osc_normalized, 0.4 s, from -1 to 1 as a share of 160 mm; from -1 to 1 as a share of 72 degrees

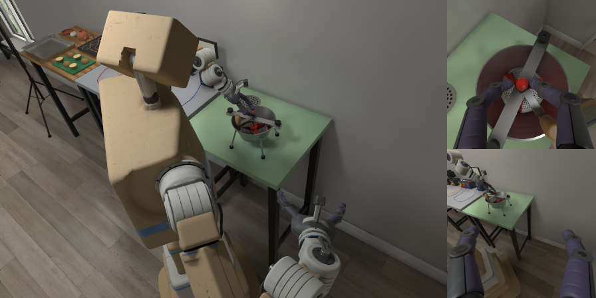R 301 -301 388, 44 80 -41, 84 -53 -12, 126, tips 0 -74 146, 0 74 147. L 397 326 183, 57 -22 -79, -36 -93 0, 25, tips 0 21 146, 0 -20 147. Base. Camera 16 -693 1046, 16 69 -70, 94 -32 -10

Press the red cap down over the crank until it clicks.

[0.000, 0.000, 0.000, 0.000, 0.000, 0.000, -1.00, 0.000, 0.000, 0.000, 0.000, 0.000, 0.000, 0.000, -0.004, -0.027, 0.000, 0.000, 0.000, 0.61, 0.000, 0.000, 0.000, 0.000, 0.000, 0.000, 0.000, 0.000, 0.000]
